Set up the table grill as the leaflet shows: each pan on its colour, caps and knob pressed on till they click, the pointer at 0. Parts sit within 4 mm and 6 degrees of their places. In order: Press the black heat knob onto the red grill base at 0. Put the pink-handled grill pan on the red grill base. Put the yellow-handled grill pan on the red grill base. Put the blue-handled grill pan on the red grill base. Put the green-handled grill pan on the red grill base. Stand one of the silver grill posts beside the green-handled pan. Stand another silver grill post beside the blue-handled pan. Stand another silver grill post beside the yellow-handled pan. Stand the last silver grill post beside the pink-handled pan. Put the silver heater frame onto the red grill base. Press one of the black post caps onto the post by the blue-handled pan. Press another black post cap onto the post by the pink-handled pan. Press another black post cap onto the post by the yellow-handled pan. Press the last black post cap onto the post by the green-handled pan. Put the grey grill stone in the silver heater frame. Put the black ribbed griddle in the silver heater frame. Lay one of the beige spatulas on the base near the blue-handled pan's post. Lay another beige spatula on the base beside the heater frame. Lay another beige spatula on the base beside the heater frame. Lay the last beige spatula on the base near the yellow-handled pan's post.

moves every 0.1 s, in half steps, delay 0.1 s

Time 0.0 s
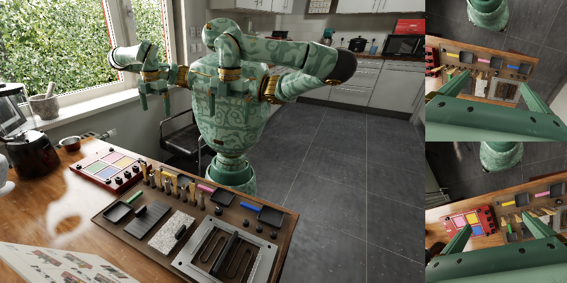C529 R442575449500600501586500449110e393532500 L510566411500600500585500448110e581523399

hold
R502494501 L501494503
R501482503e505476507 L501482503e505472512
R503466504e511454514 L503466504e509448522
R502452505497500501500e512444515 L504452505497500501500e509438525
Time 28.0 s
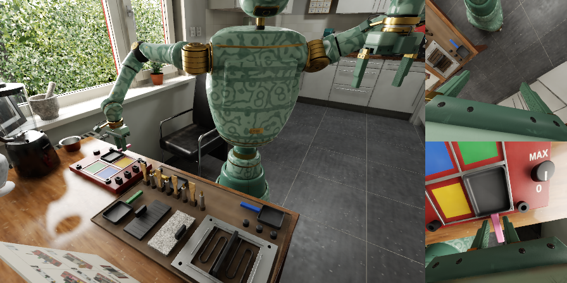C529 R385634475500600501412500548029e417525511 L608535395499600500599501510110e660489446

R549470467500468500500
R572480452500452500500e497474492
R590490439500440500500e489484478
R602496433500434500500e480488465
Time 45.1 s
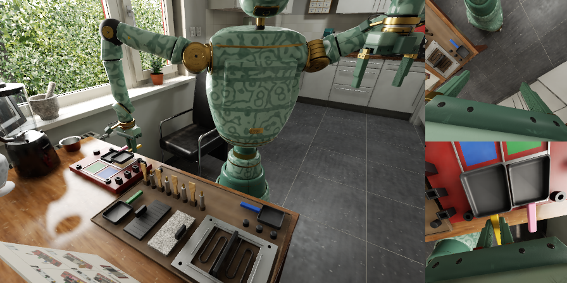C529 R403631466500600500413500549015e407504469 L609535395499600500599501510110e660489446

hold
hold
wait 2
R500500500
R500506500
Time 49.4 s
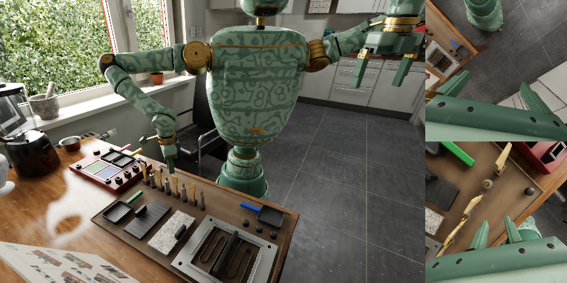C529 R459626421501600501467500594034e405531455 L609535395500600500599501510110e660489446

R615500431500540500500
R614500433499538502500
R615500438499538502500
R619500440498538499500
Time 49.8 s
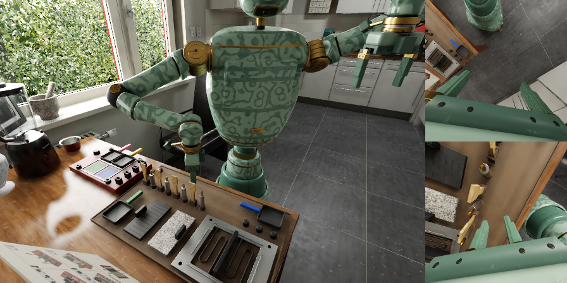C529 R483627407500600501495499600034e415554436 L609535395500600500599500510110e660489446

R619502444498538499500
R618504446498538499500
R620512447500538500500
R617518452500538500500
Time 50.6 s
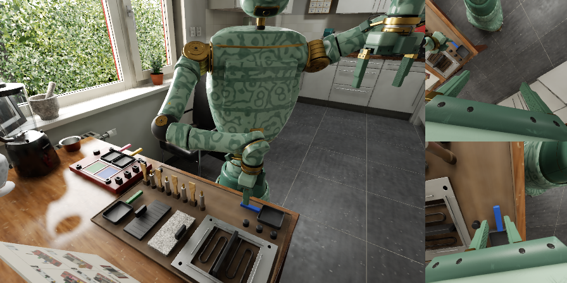C529 R531632386500600501545499589034e460572407 L609536395500600500599501510110e660489446

R520504492498508499500
hold
R500500500
hold
hold
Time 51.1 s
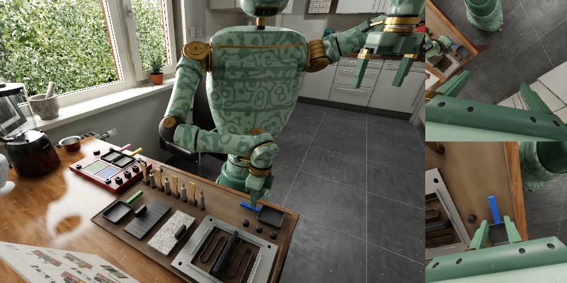C529 R535632384500600500550500587034e466572406 L609535395499600500599501510110e660489446

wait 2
R500510500
R502520501
R502532501
R503540499499498497500
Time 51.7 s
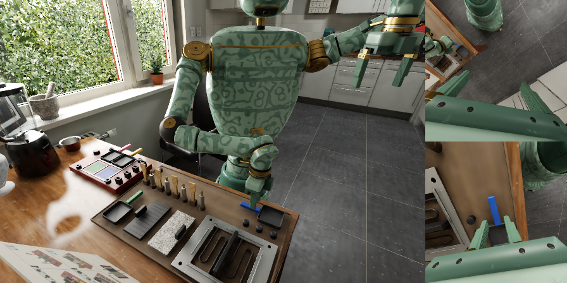C529 R535635384500600501549500587034e466573406 L609536395499600500599501510110e660489446

R502538501
R500526500
R500512500
hold
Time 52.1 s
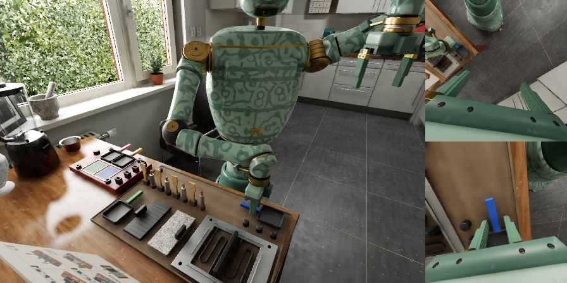C529 R535642384501600500549499587034e468577409 L609536395499600500599501510110e660489446

hold
R499498502500500500466
hold
hold
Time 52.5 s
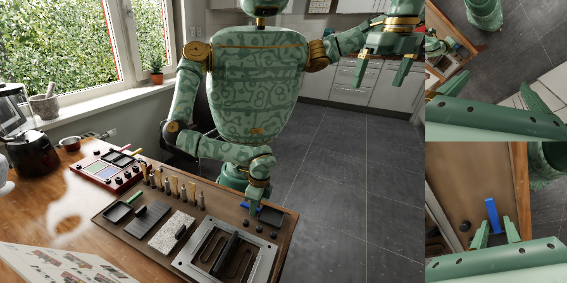C529 R535642384501600500549499587017e468577409 L609536395499600500599501510110e660489446

R500500500
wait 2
R497484501
R493468501500498500500
R479452505500494500500
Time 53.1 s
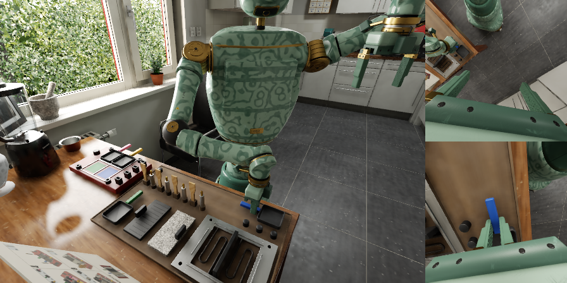C529 R535641384501600500549499587015e467576409 L609536395499600500599501510110e660489446

R460444511500488500500
R434436515500482500500
R411434519500476500500
R399430522502472501500
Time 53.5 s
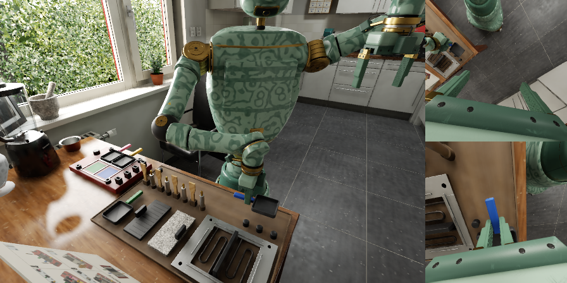C529 R527630386501600500541500591015e457571408 L609536395499600500599501510110e660489446

R395430524502470501500
R398434524502470501500
R399446526502472501500
R392464525502470501500
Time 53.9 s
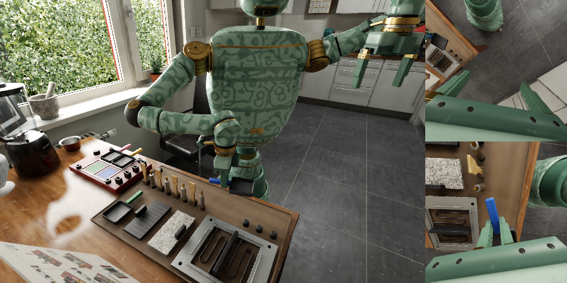C529 R506616391502600500521500598015e436560413 L609536395499600500599501510110e660489446

R384482528502468501500
R377492529501466503500
R374494529499464502500
R375496528500464500500
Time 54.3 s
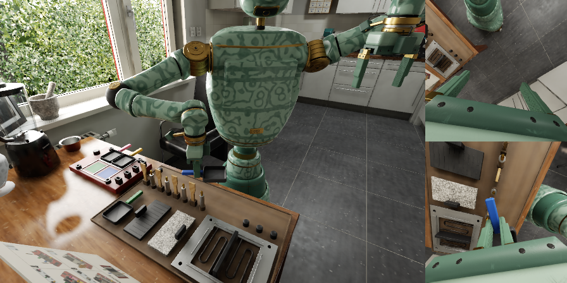C529 R482611396501600501498499600015e417549429 L609536395499600500599501510110e660489446

R375496528500464500500
R374496529500464500500
R374496529500466500500
R375496528500466500500
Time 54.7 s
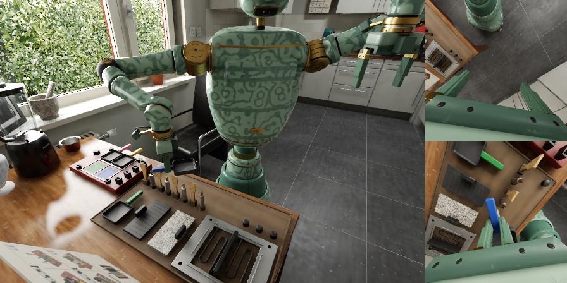C529 R455610402502600501472500596015e406532450 L609536395499600500599501510110e660489446

R375494528499464502500
R376494530499464502500
R374496529502464501500
R377498529500464500500
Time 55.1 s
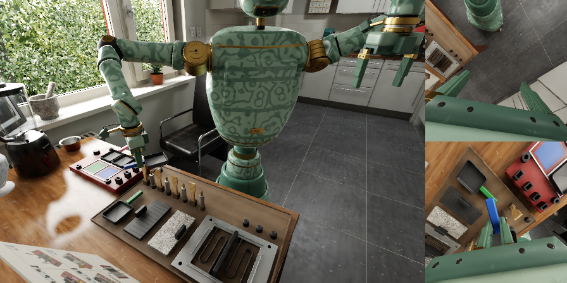C529 R429610408501600501449500586015e404516465 L609536395499600500599501510110e660489446

R382500527500464500500
R395514524499468502500e501498521
R408532522499472502500
R410554521500474500500
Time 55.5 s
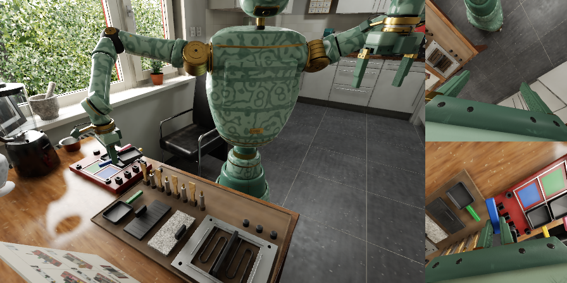C529 R404611414501600501429500571015e405512471 L609535395499600500599501510110e660489446

R408568522502472501500
R413570520499474502500
R428560517499478502500
R451546513499484502500
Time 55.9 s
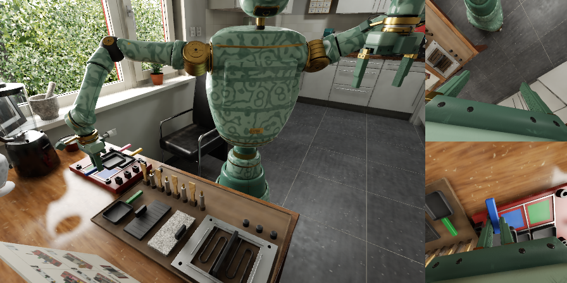C529 R385624418502600501417501556015e404519467 L608535395499600500599501510110e660489446

R472534506499490502500
R490518502
R500506500502498501500
R502500501
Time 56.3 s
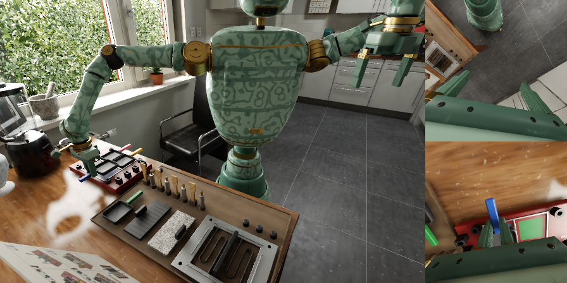C529 R377631420501600500413500550015e404524462 L609535395499600500599501510110e660489446

hold
hold
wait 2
R500502500
R499506502
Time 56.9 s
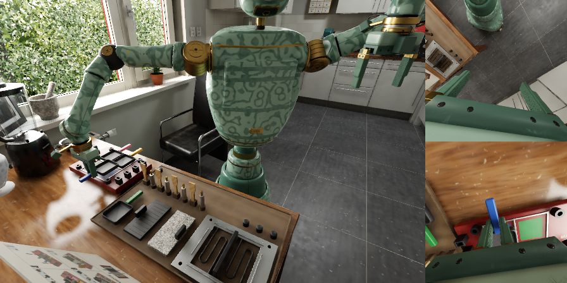C529 R377632420500600501413500549015e404525462 L609535395499600500599501510110e660489446

R501508503
R501510503
R499510502
R499510502
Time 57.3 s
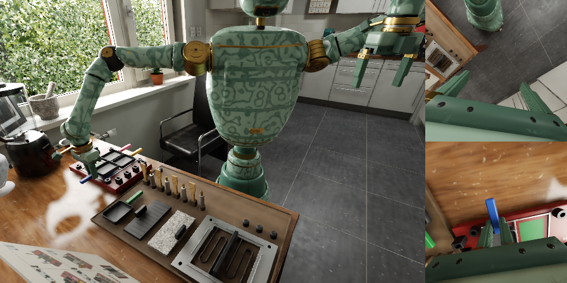C529 R377634420500600501413500549015e404526461 L609535395499600500599501510110e660489446

R499510502
R500510500
R502510501
R502510501
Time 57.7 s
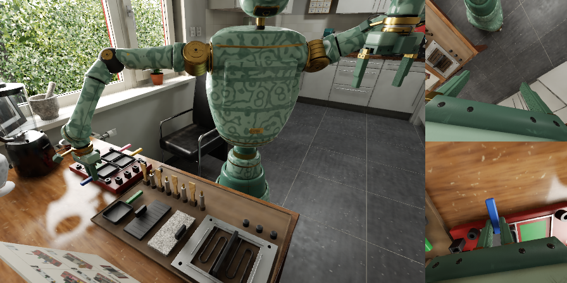C529 R377636420500600501413500549015e404527460 L609535395499600500599501510110e660489446

R500510500
R500498500
hold
hold
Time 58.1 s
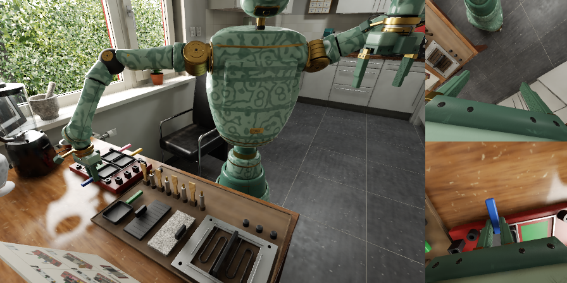C529 R377637420500600501413500549015e404528459 L609536395499600500599501510110e660489446

hold
hold
hold
R500500500500500500514
hold
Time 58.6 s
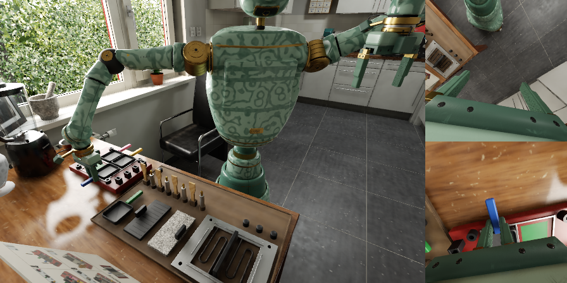C529 R377637420500600501413500549017e404528459 L609535395499600500599501510110e660489446

hold
hold
R502484501
R503468499
R510458494
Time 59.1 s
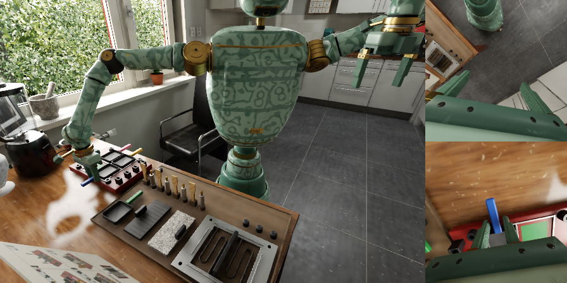C529 R377636420500600501413500549029e404527460 L609536395499600500599501510110e660489446

R523458487498500499505
R546468477
R569482463500498500500
R590492452
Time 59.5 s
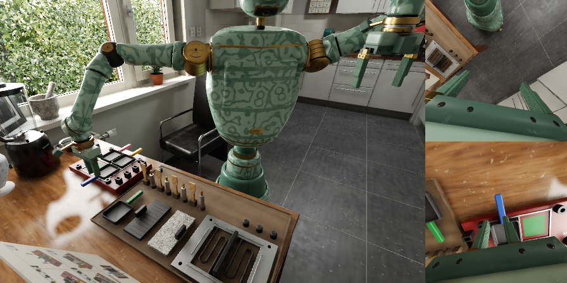C529 R382628417500600500413500549029e404522464 L609535395499600500599501510110e660489446

R604498443
R610502440
R610506440498498499500
R596514449
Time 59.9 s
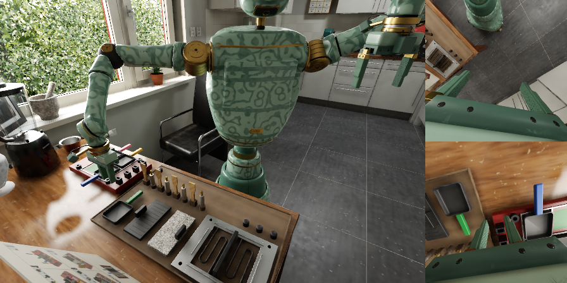C529 R403627406500600501412500548034e404525460 L609535395500600500599501510110e660489446

R579522456
R557522469
R537518481
R518510491
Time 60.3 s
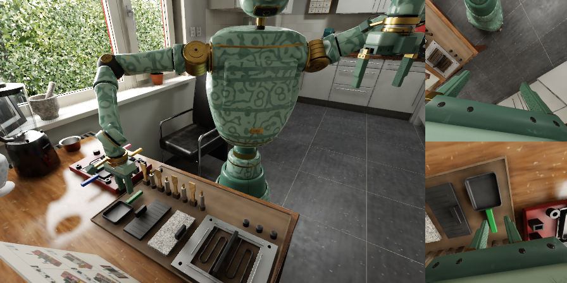C529 R420631396500600500412500548034e405533452 L609536395499600500599501510110e660489446

hold
hold
hold
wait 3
R500508500
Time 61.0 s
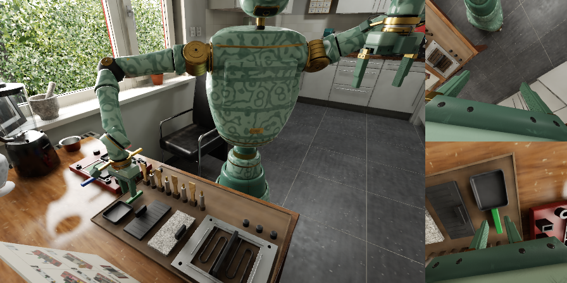C529 R423633395500600500412500548034e406534451 L609535395499600500599501510110e660489446

R500518500
R502532501
R502540501500502500500
R500536500
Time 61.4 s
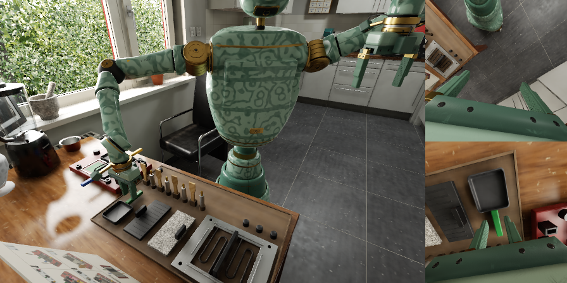C529 R423636395500600500412500548034e406536449 L609535395499600500599501510110e660489446

R500524500500500500500
R500512500
hold
hold
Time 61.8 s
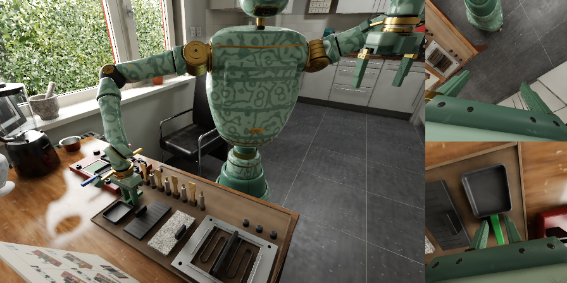C529 R423642395501600500412500548034e407540447 L609535395499600500599501510110e660489446

R499500502500500500466
hold
hold
hold
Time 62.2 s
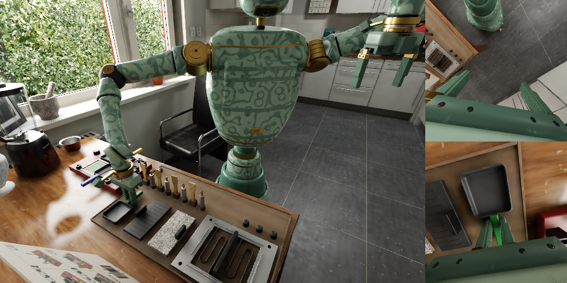C529 R423642395501600500412500548015e407540447 L609535395499600500599501510110e660489446

R502498501
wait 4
R499484502
R496468503500504500500
R490456506500514500500
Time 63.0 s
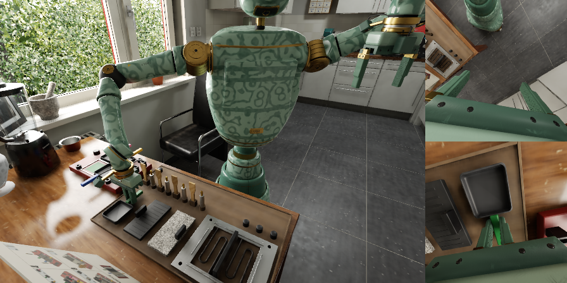C529 R423641395501600500412500548015e407539448 L609536395499600500599501510110e660489446

R481454510500528500500
R465456520500550500500
R452462527500570500500
R440462532500582500500
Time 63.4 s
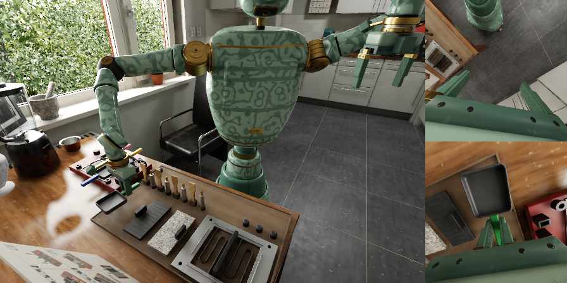C529 R419632398500600500425500566015e405532453 L609536395499600500599501510110e660489446

R437464535500588500500
R434470536500592500500
R434482536500594500500e498476530
R433492538500596500500
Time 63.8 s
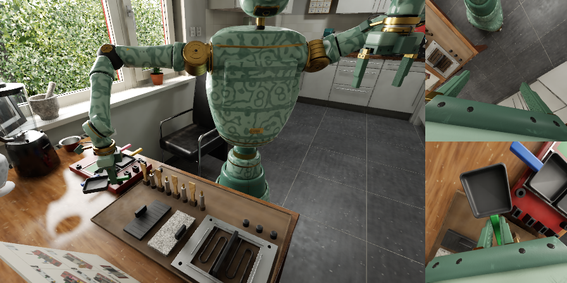C529 R405625405501600500479500598015e404523460 L609535395499600500599501510110e660489446

R431498537500596500500
R431500538500596500500
R432500539499596502500
R432500539501594503500
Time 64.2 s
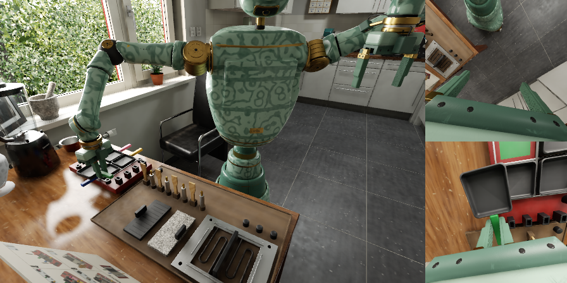C529 R391624412501600500549500587015e404520464 L609535395499600500599501510110e660489446

R433500538502594501500
R433502538500594500500
R433502538500596500500
R433502538500596500500
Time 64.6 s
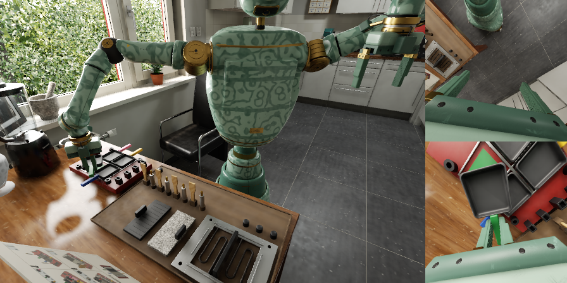C529 R377625420500600500594500535015e404519464 L609535395499600500599501510110e660489446

R436502537502590501500
R444510530501576503500
R459520524499560502500
R474526516500540500500
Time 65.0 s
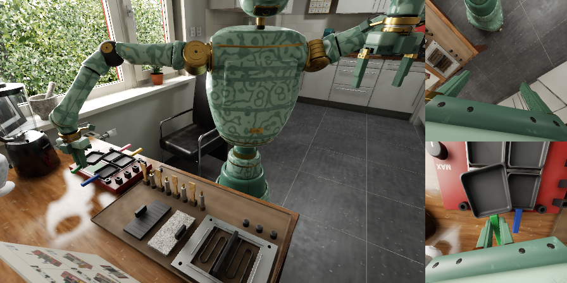C529 R363626427500600500596500470015e404522462 L609535395499600500599501510110e660489446

R484526510500522500500
R494518503
hold
hold
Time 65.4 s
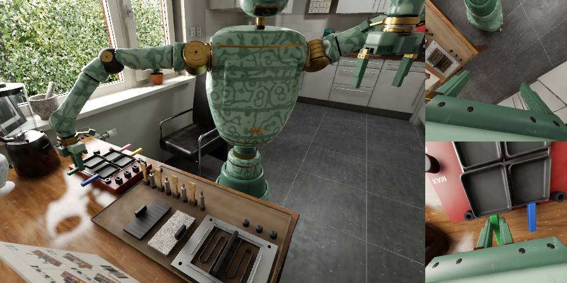C529 R359631430500600500588500452015e404528459 L608535395499600500599501510110e660489446

R499498502500500500500
hold
hold
R502498501
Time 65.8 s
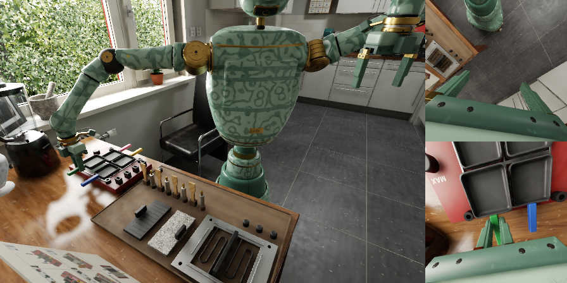C529 R359632430500600500588500452015e404528459 L609535395499600500599501510110e660489446

hold
hold
hold
R500502500
R500506500
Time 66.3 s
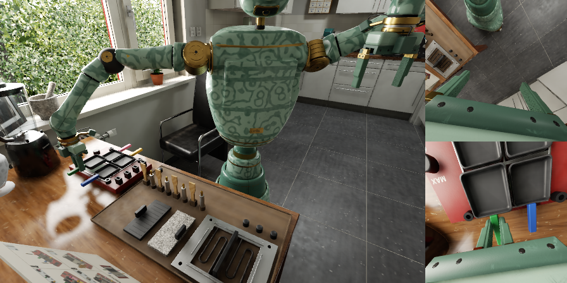C529 R359632430500600500588500452015e404528459 L609535395499600500599501510110e660489446

R500508500
R499510502500502500500
R499510502
R500510500
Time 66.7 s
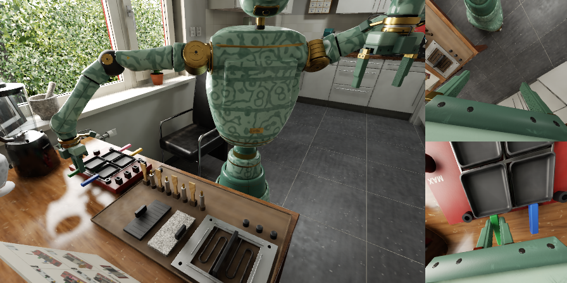C529 R359634430500600500587500451015e404529458 L609535395499600500599501510110e660489446

R500510500
R500510500
R502510501
R502512501
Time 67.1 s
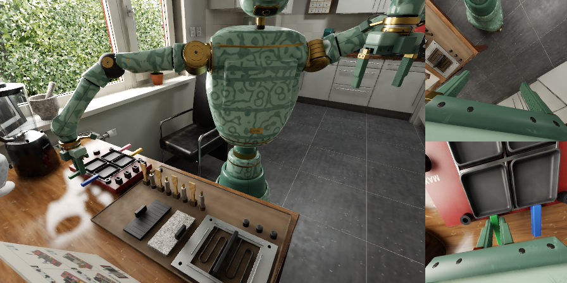C529 R359636430500600500587500451015e404531457 L609535395499600500599501510110e660489446

R500512500
R500498500
hold
hold
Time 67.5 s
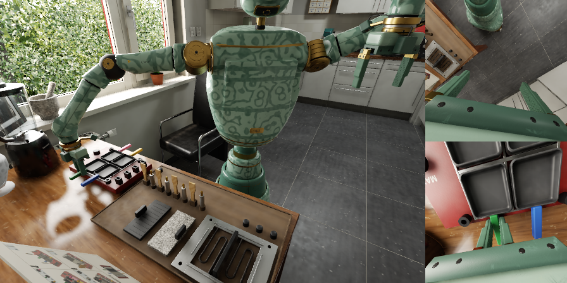C529 R359637430500600500587500451015e404533457 L609536395499600500599501510110e660489446

hold
hold
hold
R499500502500500500514
hold
